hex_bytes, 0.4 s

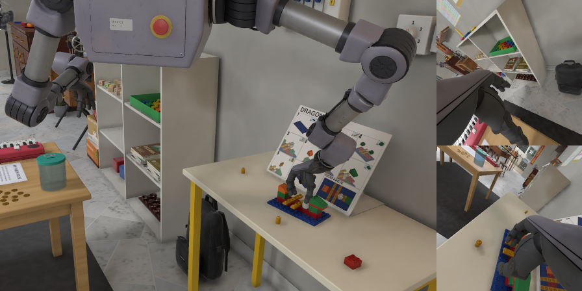R 281 556 1103, -1 100 0, -55 -1 83, 44, tips 15 17 124, 23 76 125, 5 76 125, -11 40 66, -27 38 59. L -497 428 1496, 0 100 0, -10 0 -99, 96, tips 15 12 123, 26 -105 124, 5 -106 125, -16 -106 122, -40 -102 103. Base. Camera 647, 2 34 94, 100 -5 0

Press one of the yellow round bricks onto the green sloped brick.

87C8238198107E6B358AB800800800800800800800800800800800800800800800800800800800800800000800800800800800800800800800800800800800800800800800800
